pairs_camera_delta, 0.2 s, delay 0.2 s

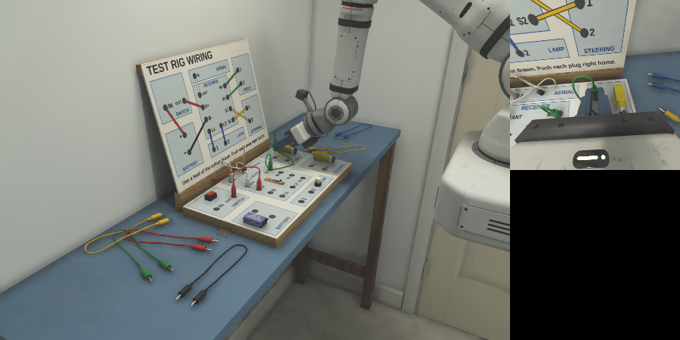R 68 -70 1228, -67 37 64, 53 -36 77, 11. Base. Camera 1346, 0 -90 -43

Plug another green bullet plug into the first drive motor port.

position x=+1 y=+10 z=+5 grip=-10 | base forward=+0 left=+0 turn_left=+0.0
